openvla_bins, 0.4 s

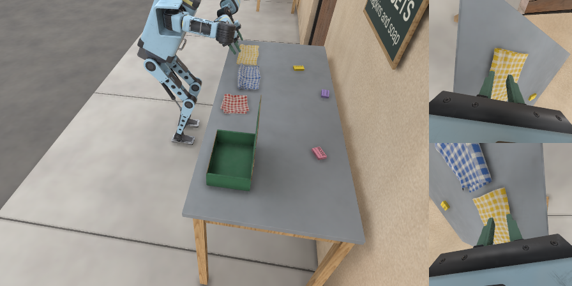R 148 -605 1875, 53 66 53, -81 22 55, 27. L 174 -722 1989, 54 65 54, 84 -34 -43, 27. Base. Camera 973, 0 -70 -71

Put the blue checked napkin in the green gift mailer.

143 128 101 149 128 168 80 147 119 112 119 85 131 80 128 128 128
